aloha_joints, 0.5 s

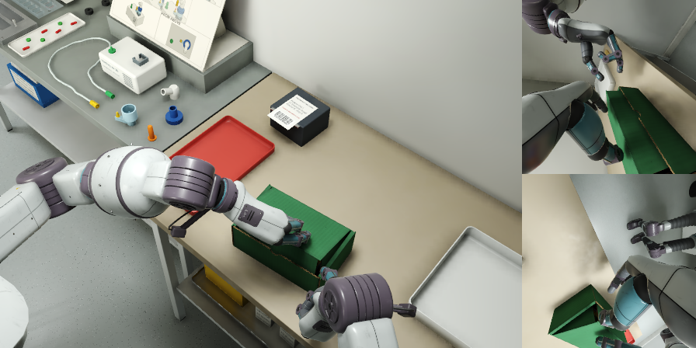R joints 100 63 -52 120 97 -80 -153, 689 -192 122, 63 60 -48, -61 0 -80, 25, tips 22 26 153, 22 89 155, 9 54 93. L joints 98 29 -53 119 47 -74 -25, 748 -50 143, 68 7 -73, -11 99 0, 58, tips 22 -5 153, 21 -111 155, 9 -54 93. Torso joints 279. Base. Camera 223 -467 1083, 48 44 -76, 67 -74 0
[1.712, 0.512, -0.919, 2.079, 0.827, -1.300, -0.430, 0.48, 0.022, -0.005, 0.153, 0.021, -0.111, 0.155, 0.009, -0.054, 0.093, 1.739, 1.093, -0.912, 2.099, 1.688, -1.389, -2.676, 0.21, 0.022, 0.026, 0.153, 0.022, 0.089, 0.155, 0.009, 0.054, 0.093, 0.279, 0.000, 0.000, 0.000]

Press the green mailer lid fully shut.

[1.650, 0.528, -0.940, 2.111, 0.777, -1.271, -0.413, 0.49, 0.022, -0.004, 0.153, 0.021, -0.111, 0.154, 0.009, -0.054, 0.093, 1.815, 0.985, -0.926, 1.839, 1.877, -1.548, -2.648, 0.12, 0.022, 0.033, 0.153, 0.024, 0.079, 0.155, 0.009, 0.054, 0.093, 0.279, 0.000, 0.000, 0.000]
